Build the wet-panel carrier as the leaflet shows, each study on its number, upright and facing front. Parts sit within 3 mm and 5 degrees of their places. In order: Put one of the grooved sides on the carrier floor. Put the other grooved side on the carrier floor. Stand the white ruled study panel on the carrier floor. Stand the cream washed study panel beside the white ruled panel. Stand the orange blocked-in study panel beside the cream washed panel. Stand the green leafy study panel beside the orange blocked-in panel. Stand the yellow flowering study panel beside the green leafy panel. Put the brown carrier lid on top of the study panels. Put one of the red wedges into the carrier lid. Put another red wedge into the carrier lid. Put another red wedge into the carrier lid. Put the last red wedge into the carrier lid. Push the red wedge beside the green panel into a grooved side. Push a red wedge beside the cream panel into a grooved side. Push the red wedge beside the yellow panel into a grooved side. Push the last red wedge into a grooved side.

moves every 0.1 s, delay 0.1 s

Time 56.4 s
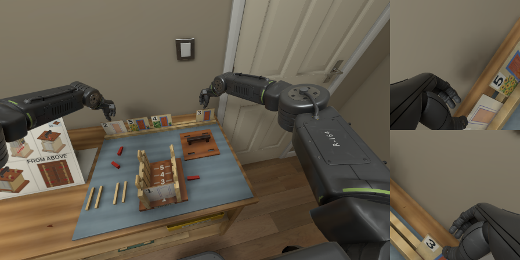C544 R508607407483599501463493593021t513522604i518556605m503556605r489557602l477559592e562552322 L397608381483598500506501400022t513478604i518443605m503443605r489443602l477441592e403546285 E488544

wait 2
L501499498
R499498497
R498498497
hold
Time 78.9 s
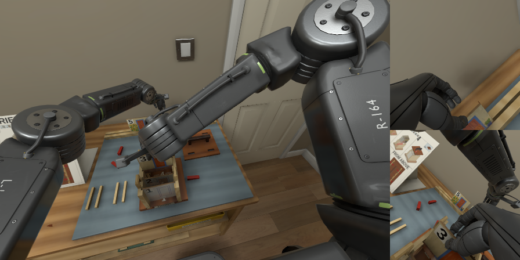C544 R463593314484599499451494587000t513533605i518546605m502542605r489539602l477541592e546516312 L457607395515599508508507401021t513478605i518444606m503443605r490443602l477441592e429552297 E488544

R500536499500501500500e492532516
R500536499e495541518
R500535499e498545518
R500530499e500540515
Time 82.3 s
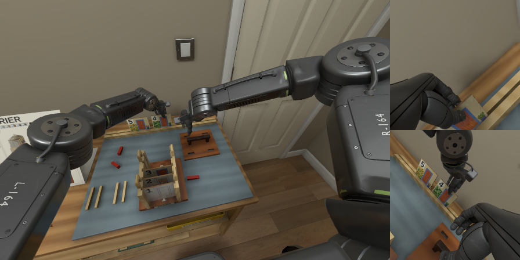C544 R491601356496600499460500592036t513515604i518563605m503564605r489564602l477566592e570528315 L457615395515599508508506401001t513469605i518455606m503456605r489458603l477457592e431557298 E488544

R525541533501503496500e504535509 Li499510496r501503498l500501499
R516540520 Lr501504498
R508536510
R503524503 Lr500503499
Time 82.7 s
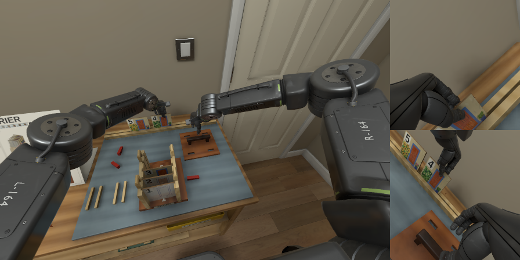C544 R499613367500600499462501593036t513515604i518563605m503564605r489564602l477566592e572537317 L457615395515599508508506401000t513468605i517455606m503456604r489459603l477460592e431557298 E488544

hold
hold
hold
Lr501504498
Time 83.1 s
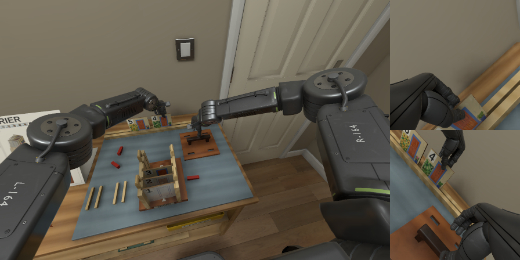C544 R499618368500600499463500593036t513515604i518563605m503564605r489564602l477566592e571542318 L457615395515599508508506401000t513468605i517455606m503456604r489460603l477459591e431557298 E488544

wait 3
R499499498
hold
hold
L499490498
L500480497
L500467495
L501459489e488470497
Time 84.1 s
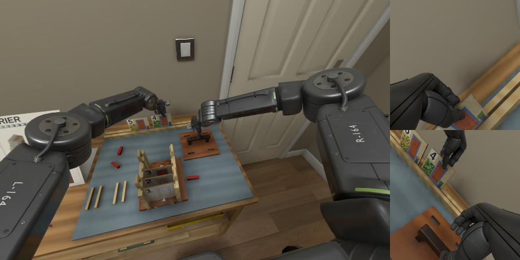C544 R499618368500600499463500593036t513515604i518563605m503564605r489564602l477566592e571542318 L457612395515599508508506401000t513468605i517455606m503456604r489460603l477459591e429554297 E488544

L503456476
L504456462t500485495r501504498
L506459448500501500500
L507462439e463449472
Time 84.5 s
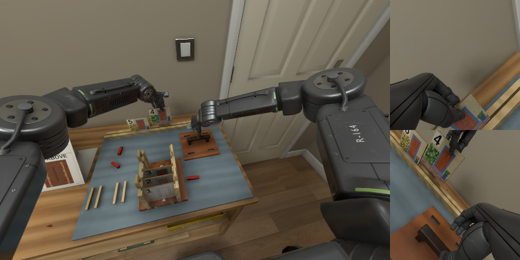C544 R499618368500600499463500593036t513515604i518563605m503564605r489564602l477566592e571542318 L458601390515599508508507401000t513468605i517455606m503456604r489460603l477459591e423543295 E488544

L508465434e467452470
L509466433e471456468
L510466433e474462467
L510466433499501500500e477466467
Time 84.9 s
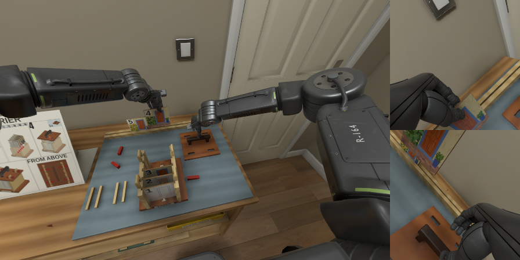C544 R499618368500600499463501593036t513515604i518563605m503564605r489564602l477566592e571542319 L461588368515599509508508401000t513467605i517455606m503456604r489461602l477459591e410524282 E488544

L510466433e479469466
L510466433e481471465
L510466433e483474465
L509468433499501500500e485476465
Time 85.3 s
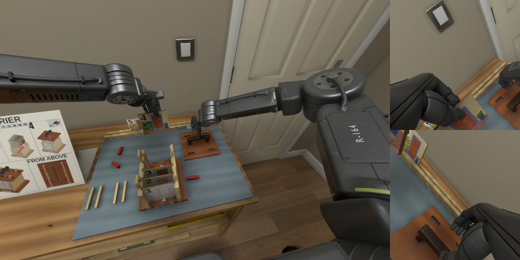C544 R499618368500600499463501593036t513515604i518563605m503564605r489564602l477566592e571542319 L464578350515598509507508401000t513467605i517455606m503456604r489461602l477459591e405516274 E488544

L509474435e487480467
L508484440500501500500t499486494m501500500e489485473
L506500456e493493485
L504514474
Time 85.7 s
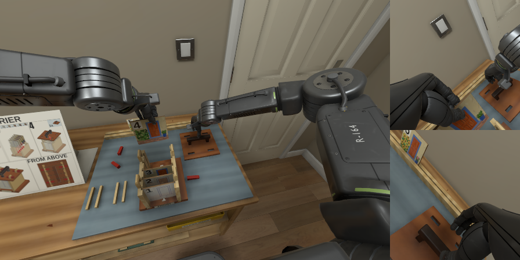C544 R499618368500600499463500593036t513515604i518563605m503564605r489564602l477566592e571542319 L467569330515598509506508401000t513467605i517455606m503456604r489461602l477459591e400509263 E488544

L503516488
hold
hold
hold
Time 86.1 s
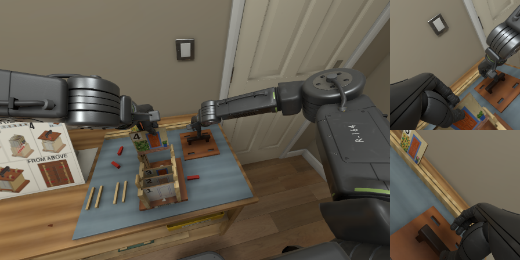C544 R499618368500600499463501593036t513515604i518563605m503564605r489564602l477566592e571542319 L469573324515598509506508401000t513468604i517455606m504456604r489461602l477459591e399509262 E488544

hold
hold
hold
hold
L500500501
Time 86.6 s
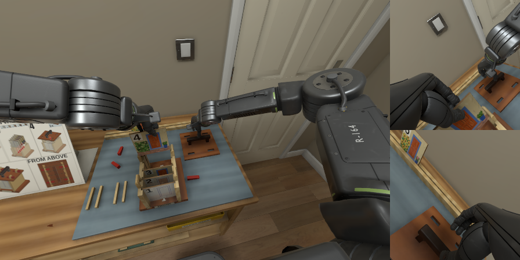C544 R499618368500600499463500593036t513515604i518563605m503564605r489564602l477566592e571542319 L469574324515598509506508400000t513468604i517455606m504456604r489461602l477459591e399509262 E488544

hold
hold
hold
hold
L501505499500501502500
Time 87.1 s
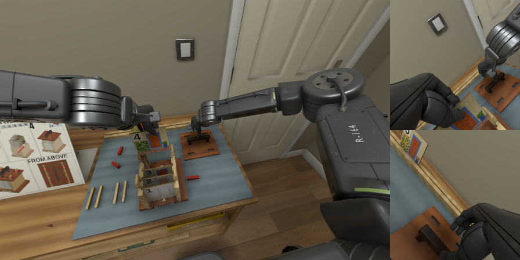C544 R499618368500600500463500593036t513515604i518563605m503564605r489564602l477566592e571542319 L469574324515598509506508400000t513468604i517455606m504456604r489461602l477459591e399509262 E488544

L503511499499502503500
L504516499499503505500
L504517500499503505500
L504518500499503505500t499486495m499501500r502505498
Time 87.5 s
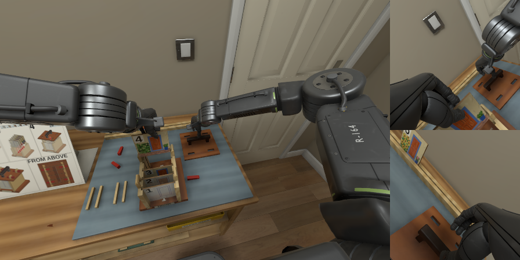C544 R499618368500600500463500593036t513515604i518563605m503564605r489564602l477566592e571542319 L469577324512599507504507400000t513468604i517455606m504456604r489461602l477459591e401510264 E488544

L504518500499503505500
L503516499
L502514499e507504509
L503510499
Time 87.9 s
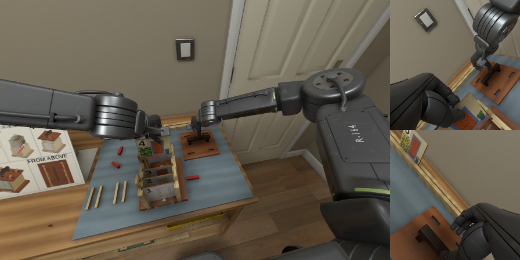C544 R499618368500600500463500593036t513515604i518563605m503564605r489564602l477566592e571542319 L470584325507600506500506400000t513468605i517455606m503456604r490461602l477459591e403512269 E488544

L504507500
L502503499501500498500
L498501498501500495500
L494501497502500493500
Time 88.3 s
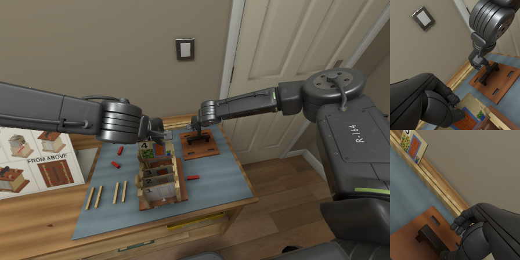C544 R499618368500600500463500593036t513515604i518563605m503564605r489564602l477566592e571542319 L471585325508600506500506400000t513468605i517455606m503456604r490461602l477459591e404512270 E488544

L493502497502500493500
L494505497
L495507498501500497500
L498506499
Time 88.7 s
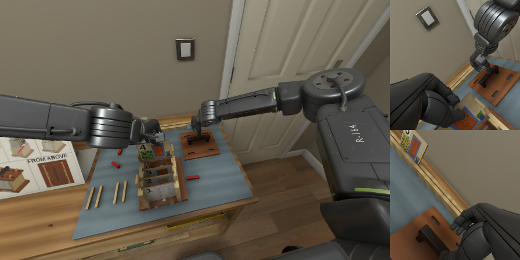C544 R499618368500600500463500593036t513515604i518563605m503564605r489564602l477566592e572542319 L469586324514599508501508400000t513468605i517455606m503456604r490461602l477459591e400515268 E488544

L499504499500500499500
hold
hold
hold
L500506498
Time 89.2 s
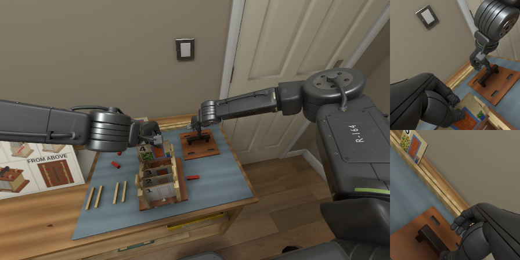C544 R499618368500600500463500593036t513515604i518563605m503564605r489564602l477566592e571542319 L469588324516598508501508400000t513468605i517455606m503456604r490461602l477459591e398517268 E488544

L500514499
L500524499500501500500e501513511
L500531499e501518514
L500535498e501522515
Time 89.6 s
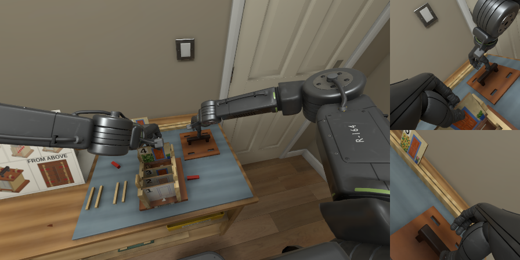C544 R499618368500600500463500593036t513515604i518563605m503564605r489564602l477566592e571542319 L469591324516598508501508400000t513468605i517455606m503456604r490461602l477459591e398519270 E488544

L500537498500501500500e500525516
L500536498e500526515
L500533499500501500500e499524513
L500527499e499520510
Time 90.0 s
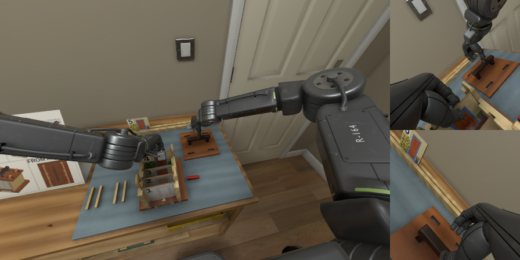C544 R499618368500600500463500593036t513515604i518563605m503564605r489564602l477566592e571542319 L469604324516598508499508400000t513468605i517455606m503456604r490461602l477459591e399528276 E488544

L500519499t499489497i500508498r500502498
L500511499t499496499i500503499r500501499
Lt500501500i500499500m500499500r500499500
Lt500501500m500498500r501499500l500498500
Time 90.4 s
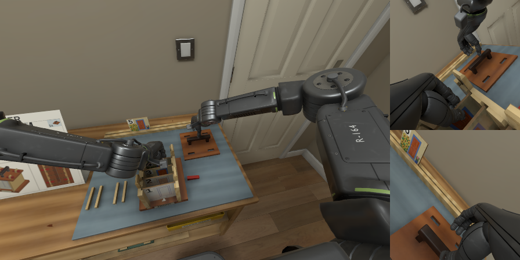C544 R499618368500600500463500593036t513515604i518563605m503564605r489564602l477566592e571542319 L469611324516598507499508400001t513469605i518454606m503456604r489461602l477459591e399532278 E488544

Lt500502500i500498500m500497500r500498500l500497500
Lt500502499i500498499m500497500r500497500l500496500
Lt500505499i500491500m500494500r500493500l499493500
Lt500507499i500492499m500492500r500487500l499487500
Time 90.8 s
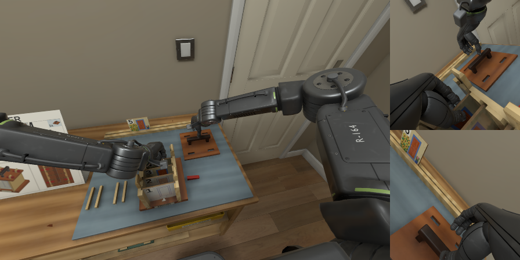C544 R499618368500600500463500593036t513515604i518563605m503564605r489564602l477566592e571542319 L469611324516598508499508400005t513471605i517452606m503453604r490458602l477456591e399532278 E488544

Lt500505500m500493501l500489500
Lr500492500
Lr500496500l501497500
hold
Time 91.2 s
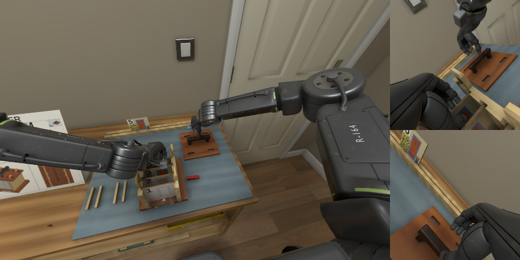C544 R499618368500600500463500593036t513515604i518563605m503564605r489564602l477566592e571542319 L469611324516598508499508400018t513476604i517445605m503446605r490446602l477445591e399532278 E488544

Li500501500l500499500
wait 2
L500491499
L499481501
L497469506
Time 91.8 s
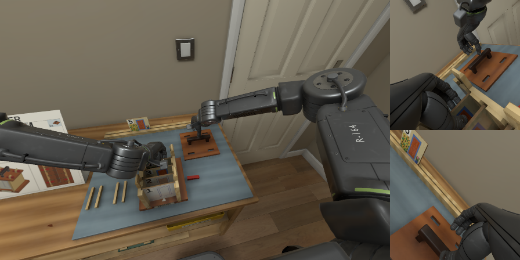C544 R499618368500600499463500593036t513515604i518563605m503564605r489564602l477566592e571542319 L469610324516598508499508400018t513477605i517446605m503446605r490445602l477443591e399532278 E488544

L493464514t500502500i500498500m500498500r500498500l500498500e499475486
L484468527500499500500e499477486
L476477540e496492491
L469487550500498500500e493505496
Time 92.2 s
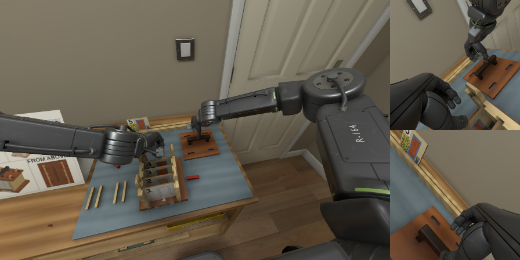C544 R499618368500600500463500593036t513515604i518563605m503564605r489564602l477566592e571542319 L467601328516598508499508400021t513478605i517444605m503444605r490443602l477442591e398525274 E488544

L465493556500497500500e494512502
L464496558e495519506
L463497558500497500500
L463498557
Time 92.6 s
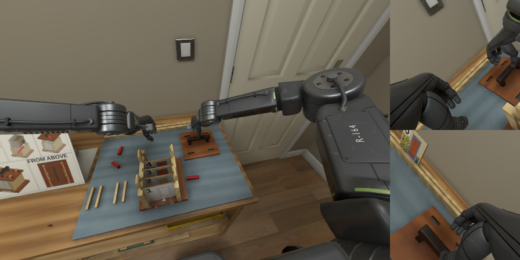C544 R499618368500600500463500593036t513515604i518563605m503564605r489564602l477566592e571542319 L456597345516599507501507400022t513478605i517444605m503444605r490443602l477442591e396527273 E488544

L463498557500497500500
L464498558501497500500
L464498558501497500500
L464499558501497500500
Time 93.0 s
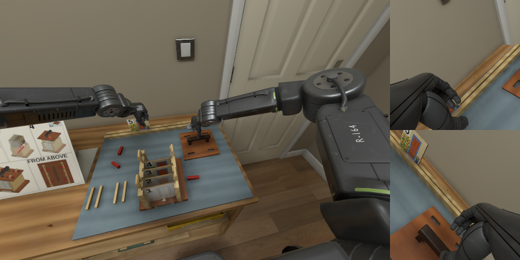C544 R499618368500600500463500593036t513515604i518563605m503564605r489564602l477566592e571542319 L443597366516599507504506400022t513478605i517444605m503444605r490443602l477442591e399534279 E488544

L464501557
L469511549501498500500
L475522539501498501500
L484530524e523531520
